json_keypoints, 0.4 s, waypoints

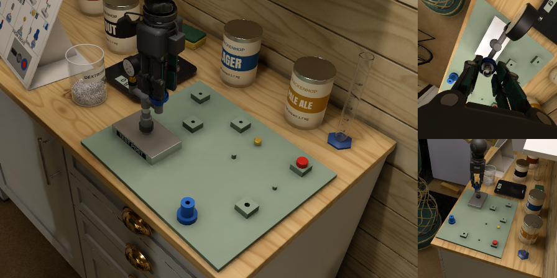R 737 -324 201, -1 1 -100, 99 13 -1, 31. Camera 123 -903 827, 60 43 -68, 63 -77 6
{"arm": {"points": [738.2, -324.7, 321.4, 711.9, -327.3, 201.6, 762.2, -320.9, 201.2]}}

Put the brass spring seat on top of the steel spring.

{"arm": {"points": [738.8, -325.3, 336.5, 712.5, -328.0, 216.7, 762.9, -321.6, 216.2]}}
